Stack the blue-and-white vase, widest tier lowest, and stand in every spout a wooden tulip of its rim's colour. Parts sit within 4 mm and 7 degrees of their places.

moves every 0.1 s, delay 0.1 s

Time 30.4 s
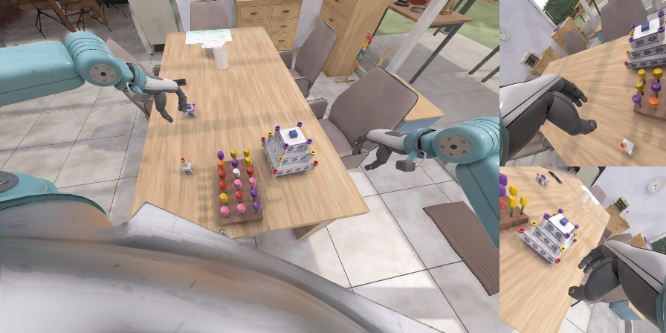C557 R584605326500600500477500597041t515518624i521575625m504575625e612579239 L439590360500600500454500411041t515481624i521425626m504425625e373536291 E522557

hold
hold
hold
B498501500
B494506500
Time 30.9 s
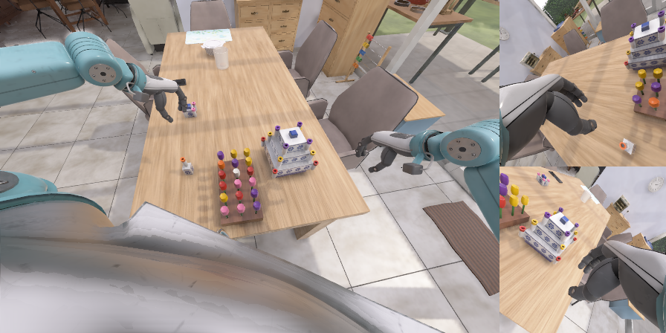C557 R585605325500600500477500597041t515518624i521575625m504575625e613579237 L439590360500600500454500411041t515481624i521425626m504425625e373536291 E522557

B488514500
R498499500 B481522500
B475528500
B470534499
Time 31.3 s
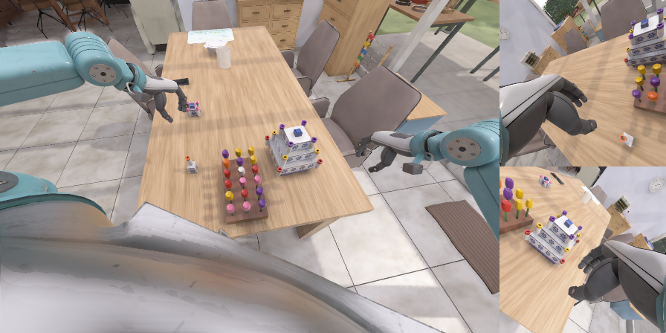C557 R585605325500600500477500597041t515518624i521575625m504575625e613579237 L439590360500600500454500411041t515481624i521425626m504425625e373536290 E522557

B465539499
B461543499
B459546499
B457548499
